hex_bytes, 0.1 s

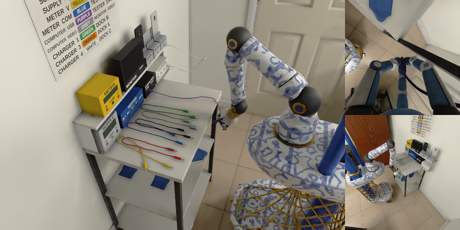R 227 1061 1090, -17 87 47, 13 -45 88, 4, tips 0 -11 146, 9 5 146, -8 4 145. Base. Camera 1749, -3 67 74, 100 4 0

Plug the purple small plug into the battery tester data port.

74B8B67588678028C7FFF8008008007D28147EF8298007E9800800800
